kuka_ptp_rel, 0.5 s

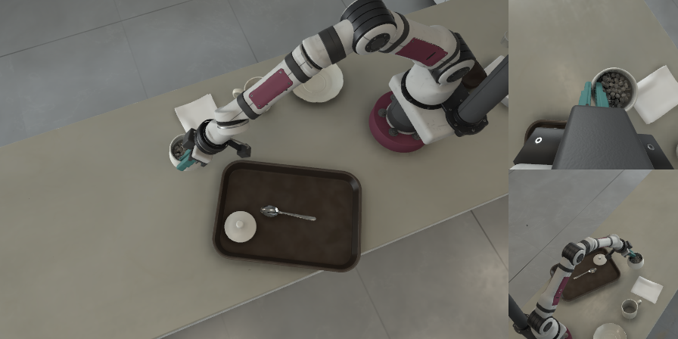R joints 2 46 85 -33 24 48, 588 -60 107, 49 -18 -85, -52 -85 -12, 7. Camera 563 330 967, -14 -34 -93, -93 37 0

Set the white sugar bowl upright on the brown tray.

PTP_REL {A1 -14.25, A2 -7.28, A3 15.24, A4 -25.65, A5 9.63, A6 46.36}
GRIP(0.5)
